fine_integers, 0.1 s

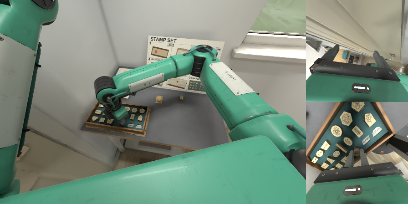R 410 80 57, -1 0 -100, -82 -57 0, 20. L 238 296 767, -39 76 -52, 68 -15 -72, 110. Base. Head -12 52. Camera 128 -16 530, 60 -13 -79, -21 -98 0
40957,8031,5681,27819,-14589,-159,1960,23766,29601,76698,-18462,-10502,-565,11000,0,0,0,-2148,9077

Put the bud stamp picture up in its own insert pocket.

40958,8108,5407,27816,-14587,-154,1372,23778,29601,76696,-18465,-10503,-564,11000,0,3,5,-2146,9077
